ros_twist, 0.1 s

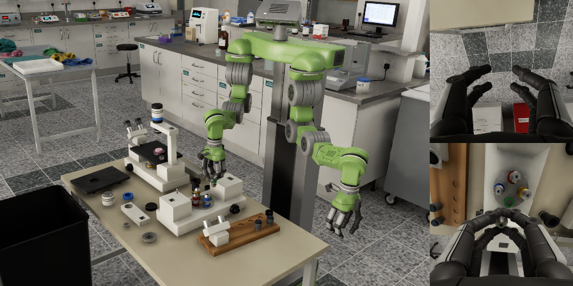R 422 51 172, 0 0 -100, 16 -99 0, 0, tips 19 -4 146, 18 5 146, -18 4 146, -18 -5 146. L 312 605 177, 0 0 -100, -99 10 0, 35, tips 18 25 147, 18 -25 147, -18 -25 147, -18 25 147. Base. Camera 1370 1241 976, -57 -72 -39, -79 62 2

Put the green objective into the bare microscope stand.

right_twist: {linear: {x: 0.025, y: -0.051, z: -0.088}, angular: {x: 0.01, y: 0.02, z: 1.55}}
right_gripper: {position: 0.000}
right_thumb: {thumb_x: 0.000, thumb_y: 0.000, thumb_z: 0.000}
right_index: {index_x: 0.000, index_y: 0.000, index_z: 0.000}
right_middle: {middle_x: 0.000, middle_y: 0.000, middle_z: 0.000}
right_ring: {ring_x: 0.000, ring_y: 0.000, ring_z: 0.000}
left_twist: {linear: {x: 0.000, y: 0.000, z: 0.000}, angular: {x: 0.00, y: 0.00, z: 0.00}}
left_gripper: {position: 0.035}
left_thumb: {thumb_x: 0.000, thumb_y: 0.000, thumb_z: 0.000}
left_index: {index_x: 0.000, index_y: 0.000, index_z: 0.000}
left_middle: {middle_x: 0.000, middle_y: 0.000, middle_z: 0.000}
left_ring: {ring_x: 0.000, ring_y: 0.000, ring_z: 0.000}
cmd_vel: {linear: {x: 0.000, y: 0.000}, angular: {z: 0.00}}
